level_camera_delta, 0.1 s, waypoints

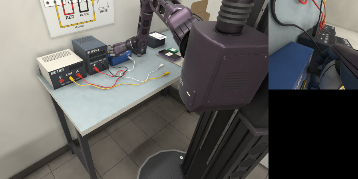R -131 480 950, -71 47 52, -61 -4 -79, 1, tips 10 30 89, 15 49 92, 6 38 52, -8 36 47, -18 35 43. Base. Camera 1322, 1 62 78, 100 -2 0

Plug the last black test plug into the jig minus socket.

R503507501501500499499t509524483i506475479m500499501r501499501l500499500 B500500500
